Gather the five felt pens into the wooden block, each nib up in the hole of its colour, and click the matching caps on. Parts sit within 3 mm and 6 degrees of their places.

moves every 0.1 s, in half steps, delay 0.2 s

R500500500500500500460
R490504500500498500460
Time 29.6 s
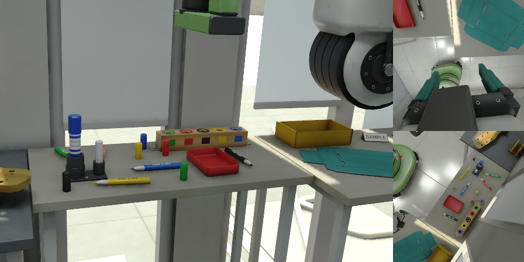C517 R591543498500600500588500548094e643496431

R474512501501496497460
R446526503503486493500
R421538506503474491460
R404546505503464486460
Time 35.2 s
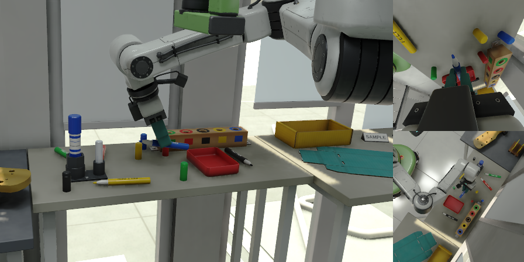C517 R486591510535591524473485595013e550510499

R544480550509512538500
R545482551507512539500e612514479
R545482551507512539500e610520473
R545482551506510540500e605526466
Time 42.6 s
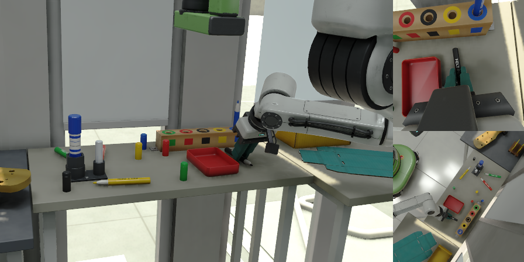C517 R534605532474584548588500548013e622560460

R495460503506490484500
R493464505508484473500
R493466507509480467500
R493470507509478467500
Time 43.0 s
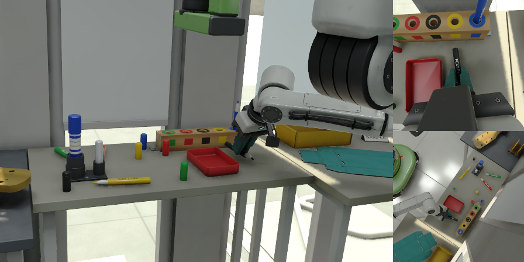C517 R533600532477584549586494551014e622555464

R493470507508478465500
R490472507508480465500e469436546
R488472508505480465500
R490472510505480465500
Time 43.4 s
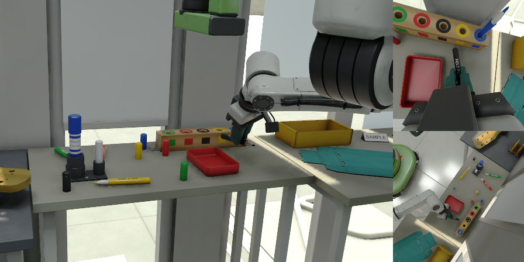C517 R532593534490585552573471562013e618543474

R490472510503478466500
R490472510502478464500
R490474510499480464500
R488474511499480464500
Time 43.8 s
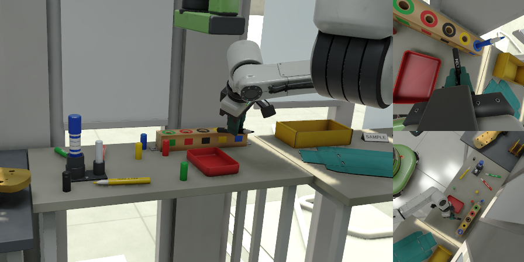C517 R530587536504584554553452570013e610530482

R486474512498480465500
R485476513498480465500e445450526
R483478514496482466500e441450524
R483478514495482465500
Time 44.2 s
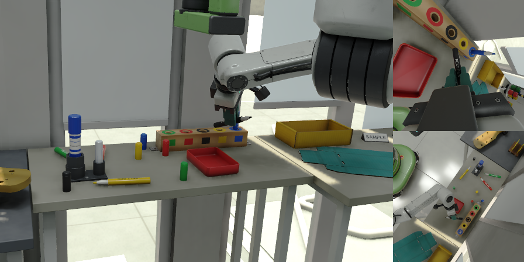C517 R527582538517582555528442577013e600519489

R483480514494482463500
R483480517492482464500
R480484516491482465500
R478488518491482465500
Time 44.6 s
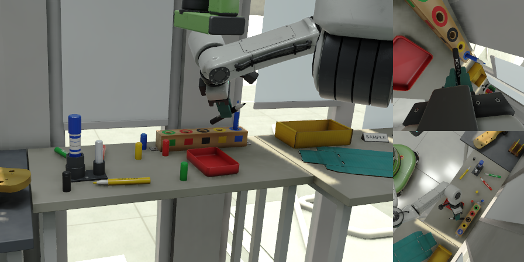C517 R524578541530577556502441581013e587510494

R478490518491482465500
R479490519489484466500
R479494519488484465500
R476496519486484466500
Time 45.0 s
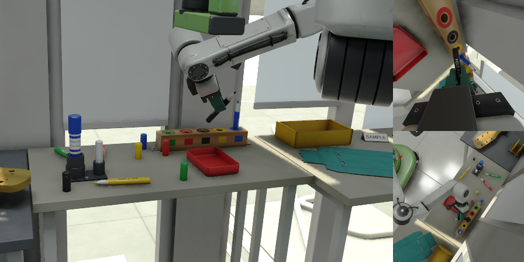C517 R520575544541573555480448583013e574506497

R476496519485486464500
R476498519483486465500e431498502
R476502519483486465500
R479504519485488467500
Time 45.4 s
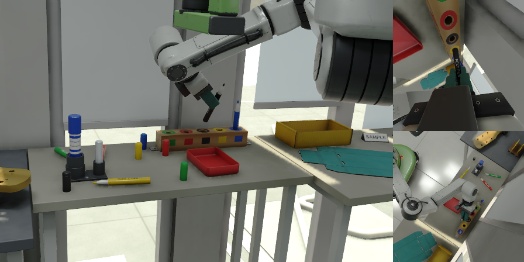C517 R515574549554566553458467584013e561505498

R483510514484490470500
R488514511485490474500
R493514505489492481500
R498510501494496487500
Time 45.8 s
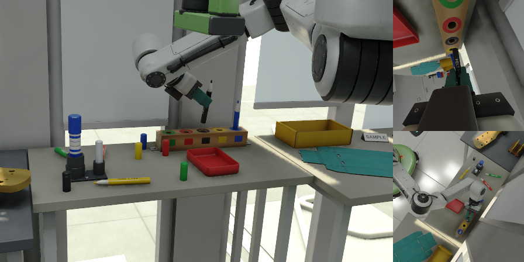C517 R510575553564558550445489583013e547507498

hold
hold
hold
R500508500498500501500
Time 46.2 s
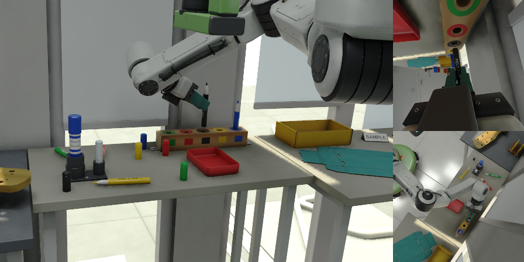C517 R510578554568554549442500581013e543510498

R498518501
R499526498498500501500
R499528498
R500532500e496518501
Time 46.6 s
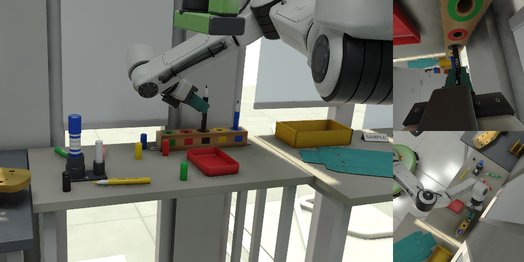C517 R509580554568555549442500581013e543511498

R500538500e493520500
R500536500e493522500
R502530499500500500517e493518500
R502520499
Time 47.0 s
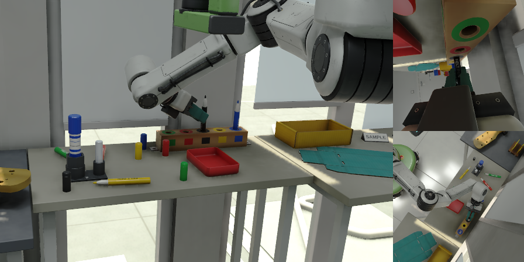C517 R509587554568555549442500581013e541515498

R500508500
hold
hold
hold
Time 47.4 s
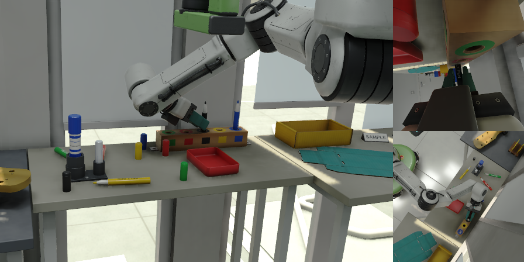C517 R510591554568555549442500581025e540518498

hold
hold
hold
R485490489498498501500
R464480476495494503506
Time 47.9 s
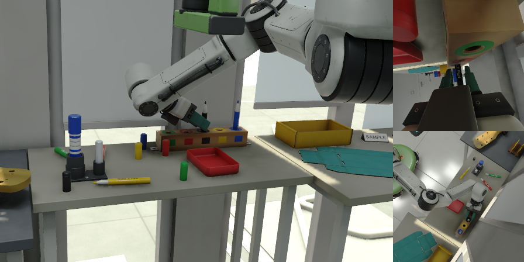C517 R509591554568555549442500581030e540518498

R446478464485486506500
R438482460476478507500
R433488459472472509500e493478497
R428492460472470509500e492478496
